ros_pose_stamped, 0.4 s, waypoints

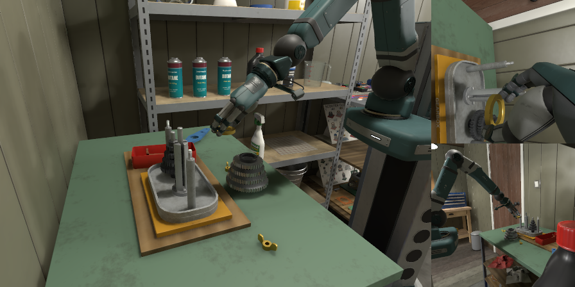R 619 170 970, 45 -28 -85, 63 77 8, 49, tips 17 18 125, 21 80 126, 7 84 125. Camera 716 764 1176, -11 -92 -38, -99 12 1
pose: {position: {x: 0.6186, y: 0.1702, z: 0.9705}, orientation: {x: 0.331, y: 0.902, z: -0.057, w: 0.271}}
gripper: {position: 0.0491}
thumb: {thumb_x: 0.0166, thumb_y: 0.0178, thumb_z: 0.1247}
index: {index_x: 0.0205, index_y: 0.0796, index_z: 0.1256}
middle: {middle_x: 0.0066, middle_y: 0.0842, middle_z: 0.1254}

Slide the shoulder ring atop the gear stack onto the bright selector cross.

pose: {position: {x: 0.7239, y: 0.2105, z: 1.0181}, orientation: {x: 0.331, y: 0.902, z: -0.055, w: 0.273}}
gripper: {position: 0.0346}
thumb: {thumb_x: 0.0172, thumb_y: 0.0247, thumb_z: 0.1237}
index: {index_x: 0.0209, index_y: 0.0736, index_z: 0.1253}
middle: {middle_x: 0.0066, middle_y: 0.0850, middle_z: 0.1254}
